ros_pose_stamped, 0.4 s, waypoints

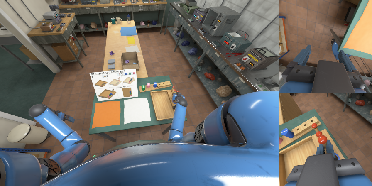R 498 -464 94, 70 -32 -64, -42 -91 0, 12. L 410 492 156, 0 0 -100, 0 -100 0, 94. Base. Head -12 57. Camera 99 -15 869, 53 -11 -84, -21 -98 0
right_pose: {position: {x: 0.4979, y: -0.4643, z: 0.0939}, orientation: {x: 0.885, y: -0.194, z: 0.414, w: 0.089}}
right_gripper: {position: 0.0115}
left_pose: {position: {x: 0.4102, y: 0.4922, z: 0.1557}, orientation: {x: -1.000, y: 0.000, z: 0.000, w: 0.000}}
left_gripper: {position: 0.0940}
base: {forward: 0.0000, left: 0.0000, turn_left: 0.000}
head: {pan: -0.210, tilt: 0.996}

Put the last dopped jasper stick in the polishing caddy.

right_pose: {position: {x: 0.4975, y: -0.4635, z: 0.0920}, orientation: {x: 0.885, y: -0.193, z: 0.414, w: 0.090}}
right_gripper: {position: 0.0086}
left_pose: {position: {x: 0.4098, y: 0.4926, z: 0.1559}, orientation: {x: -1.000, y: 0.000, z: 0.000, w: 0.000}}
base: {forward: -0.0001, left: 0.0000, turn_left: 0.000}
